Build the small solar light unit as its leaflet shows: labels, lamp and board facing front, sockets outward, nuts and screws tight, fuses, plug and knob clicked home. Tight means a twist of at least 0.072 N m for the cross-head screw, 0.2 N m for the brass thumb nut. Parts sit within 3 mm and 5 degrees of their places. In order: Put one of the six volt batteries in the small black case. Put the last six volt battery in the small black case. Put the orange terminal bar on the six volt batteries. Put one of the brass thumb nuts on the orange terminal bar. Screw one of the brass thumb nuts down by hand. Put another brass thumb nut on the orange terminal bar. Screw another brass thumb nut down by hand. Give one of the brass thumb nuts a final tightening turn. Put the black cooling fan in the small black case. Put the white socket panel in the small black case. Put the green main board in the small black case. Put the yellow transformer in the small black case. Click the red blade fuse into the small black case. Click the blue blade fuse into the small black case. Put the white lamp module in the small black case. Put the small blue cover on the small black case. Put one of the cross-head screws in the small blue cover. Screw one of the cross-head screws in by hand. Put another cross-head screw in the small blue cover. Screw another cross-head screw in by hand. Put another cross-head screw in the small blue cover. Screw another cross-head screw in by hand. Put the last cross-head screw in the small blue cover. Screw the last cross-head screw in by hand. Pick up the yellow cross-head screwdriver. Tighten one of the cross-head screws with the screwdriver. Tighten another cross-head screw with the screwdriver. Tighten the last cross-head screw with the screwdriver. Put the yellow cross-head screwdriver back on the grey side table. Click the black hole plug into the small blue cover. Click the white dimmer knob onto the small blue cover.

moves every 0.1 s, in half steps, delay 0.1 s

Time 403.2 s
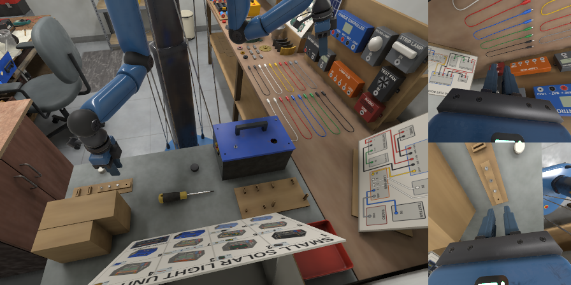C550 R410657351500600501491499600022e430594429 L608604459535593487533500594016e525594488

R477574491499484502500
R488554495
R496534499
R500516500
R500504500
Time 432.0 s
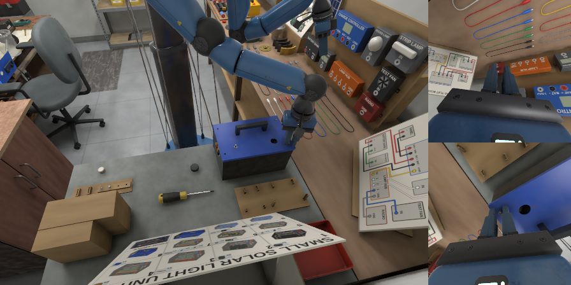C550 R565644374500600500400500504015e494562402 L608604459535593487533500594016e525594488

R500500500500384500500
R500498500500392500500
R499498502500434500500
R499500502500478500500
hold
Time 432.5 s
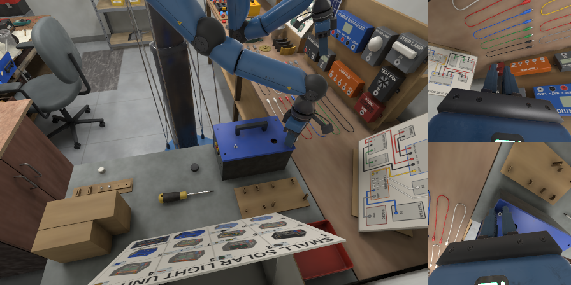C550 R565644374500600500438500421015e494562402 L608604459535593487533500594016e525594488

hold
R500500500500502500485
hold
R500498500500500500500
R500498500
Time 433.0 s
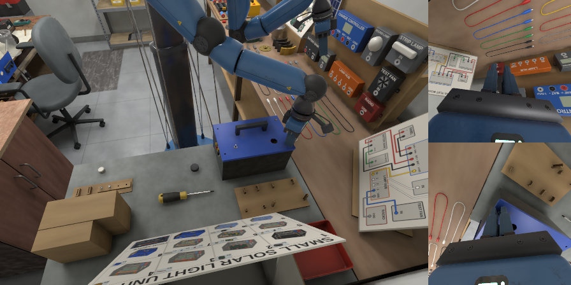C550 R565644374500600500439500421008e494562402 L608604458535593487533500594016e525594488

R500498500500508500500
R500498500500550500500
R500498500500594500500
R500498500500612500500
R502498501500614500500
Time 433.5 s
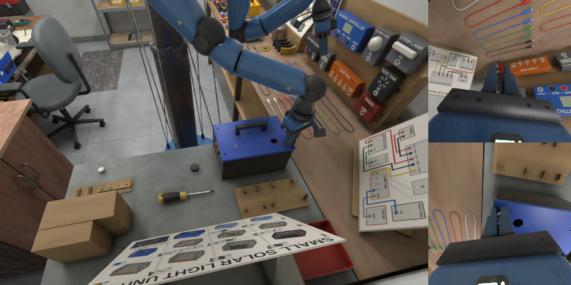C550 R565644374500600500409500458008e494562402 L608604458535593487533500594016e525594488

R502498501500614500500
R502498501500616500500
R502498501500616500500
R503498500498616499500
R503498500498614499500
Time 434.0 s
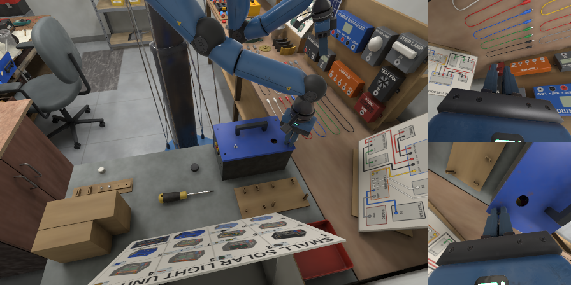C550 R564644374500600500423499563008e493562402 L608604458535593487533500594016e525594488

R504498501500614500500
R504498501500616500500
R504498498498616499500
R504498498500614497500
R504498498500616497500
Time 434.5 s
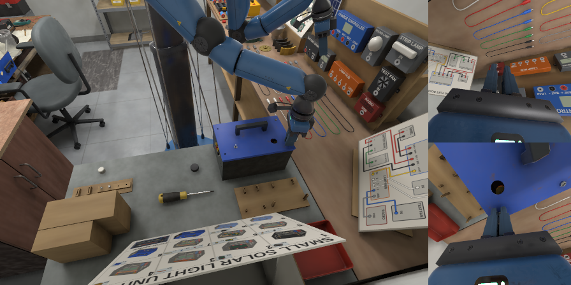C550 R564644374499600500512500599008e494562402 L608604459535593487533500594016e525594488

R504498498498616499500
R504498498500616500500
R504498498500616500500
R503498497498616499500
R503498497498614499500
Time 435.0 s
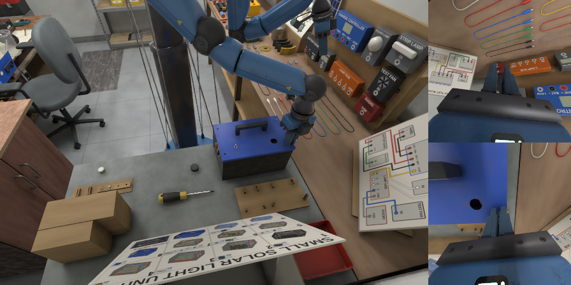C550 R564644374499600501598501522008e494562402 L608604459535593487533500594016e525594488

R503498497498614499500
R503498497498616499500
R503498497498616499500
R501498496500616500500
R500498497500616500500
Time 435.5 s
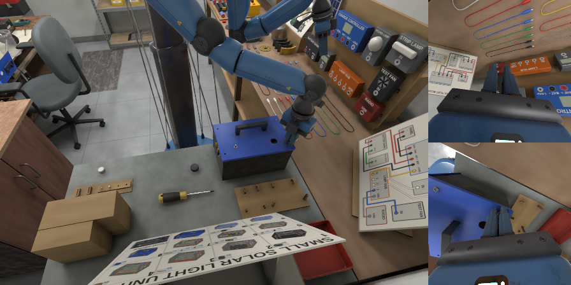C550 R565644374500600500563500422008e493563402 L608604459535593487533500594016e525594488

R500498497499614502500
R500498497499606502500
R501498498498566499500
R500498500498522499500
hold
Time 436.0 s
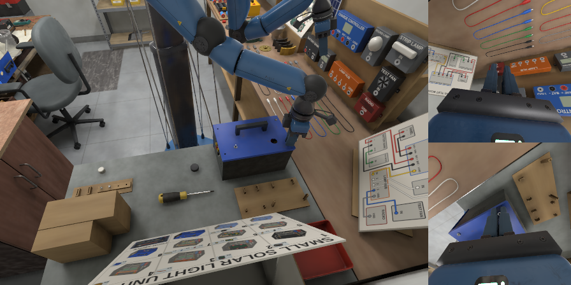C550 R565644374500600500483500401008e494562402 L608604459535593487533500594016e525594488

R500498500500500500500
R500498500500500500510
R500498500500500500507
hold
hold
R498500499
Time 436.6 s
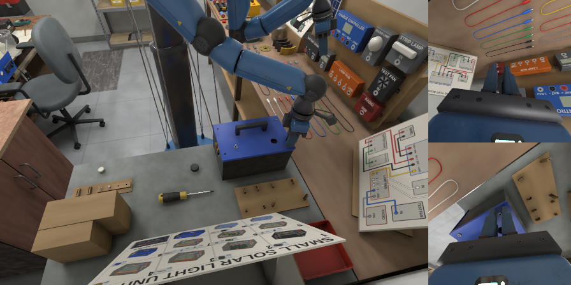C550 R565644374500600500483500401018e494562402 L608604459535593487533500594016e525594488

hold
R499498502
R499482502
R497464500500498500500
R488438498500494500500
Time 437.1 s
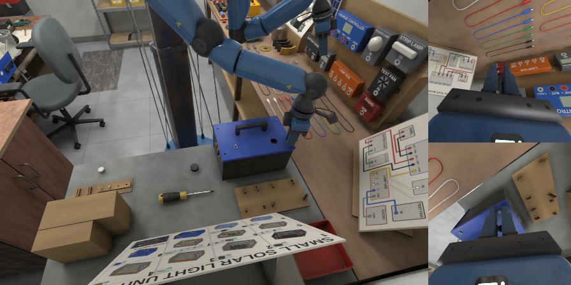C550 R565641374500600500483500401015e493563403 L608604458535593487533500594016e525594488

R477418496500486500507
R456424494500474500500
R434442491500462503500
R409470486500448503500
R394496483500436500500
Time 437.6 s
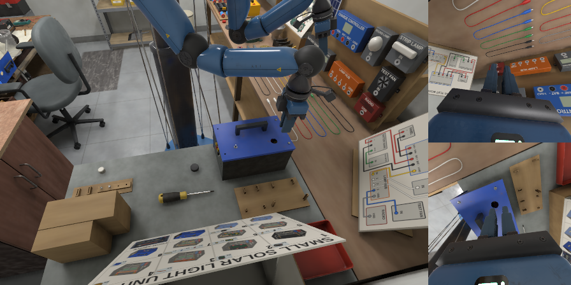C550 R553623372500600500508500400020e482574405 L608604459535593487533500594016e525594488

R388520481502432501500
R386534482500432503500
R386538482499432502500
R386538482500432500500
R389538482502432501500
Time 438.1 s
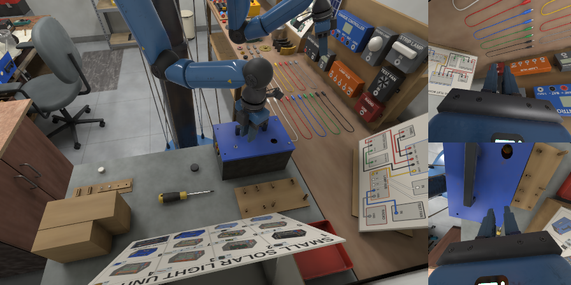C550 R522630367501600500567499426022e459587410 L608604458535593487533500594016e525594488

R389538482500434503500
R389538482499434502500
R389538482499434502500
R389538482499432502500
R389538482499432502500
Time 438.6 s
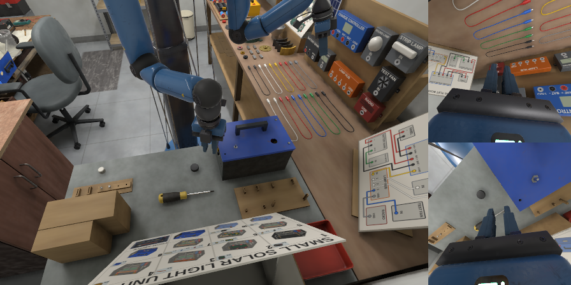C550 R494639363501600500597500474022e438593419 L608604458535593487533500594016e525594488

R389538482499434502500
R389538482499434502500
R389538482499432502500
R389538482500432503500
R389538482500434503500
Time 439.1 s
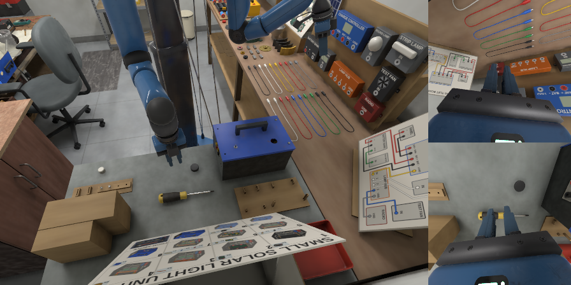C550 R460651358501600500590499544022e428594430 L608604459535593487533500594016e525594488

R389538482499434502500
R389538482499432502500
R389538482499432502500
R388538481499434502500
R388538481499434502500
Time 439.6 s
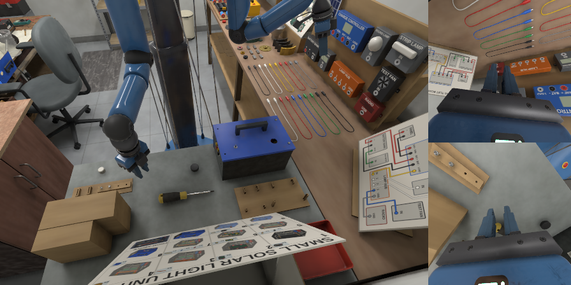C550 R429662353501600500545499589022e429594433 L608604459535593487533500594016e525594488

R393536480499436502500
R401534484500440503500
R415528486499450504500
R434520488497460503500
R455512491499474502500
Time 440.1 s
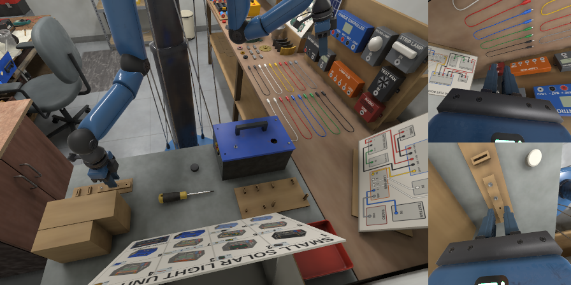C550 R403671349501600500491500600022e428594423 L608604458535593487533500594016e525594488

R474508494502484501500
R488504495
R497500497499498502500
hold
hold
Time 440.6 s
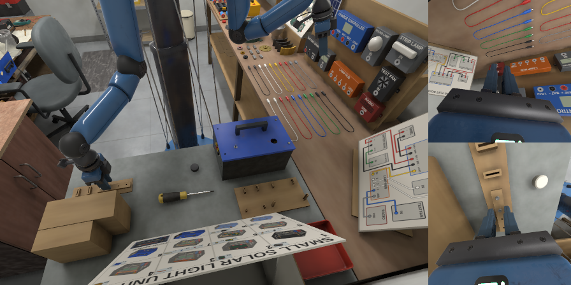C550 R398672348500600500481500598022e426594420 L608604458535593487533500594016e525594488

hold
R500506500
R500514500
R500516500
R501512498
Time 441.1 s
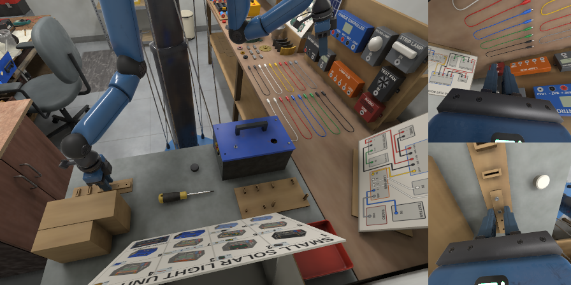C550 R398674348500600500481500598022e426594419 L608604459535593487533500594016e525594488

hold
R500500500
R499500502500500500478
hold
R500500500
hold
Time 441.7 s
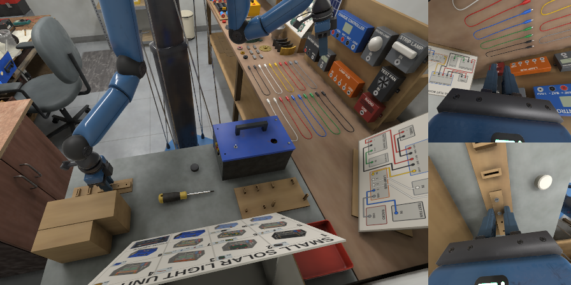C550 R398676348500600500481500598022e426594419 L608604459535593487533500594016e525594488

hold
hold
hold
hold
R500484500
R504466501500498500500
